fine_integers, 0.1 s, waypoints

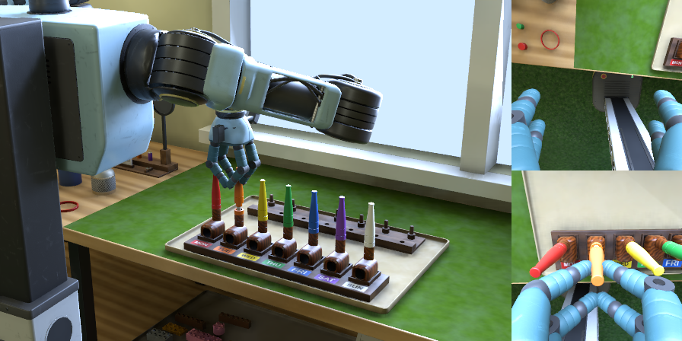R 367 -146 941, 0 -1 -100, -10 -100 1, 6, tips 19 -11 130, 19 12 130, -19 6 128, -19 -5 128. L 323 182 1087, 0 0 -100, 0 -100 0, 112, tips 19 66 131, 19 -66 131, -19 -66 131, -19 66 131. Base. Camera -828 -816 1439, 84 43 -33, 46 -89 -1
36669,-14644,94086,31254,-1540,71,608,1884,-1064,12972,1857,1164,13011,-1857,564,12795,-1857,-461,12771,32319,18165,108712,-31408,0,33,11170,1857,6610,13104,1857,-6606,13105,-1857,-6606,13105,-1857,6614,13101,0,0,0

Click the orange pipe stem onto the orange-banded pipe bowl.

36626,-14676,93156,31364,-1558,-22,0,1884,598,12135,1857,-1614,11413,-1857,-1446,11562,-1857,1556,11545,32320,18141,108714,-31406,-1,20,11170,1857,6610,13104,1857,-6606,13105,-1857,-6606,13105,-1857,6614,13101,-1,-72,-3
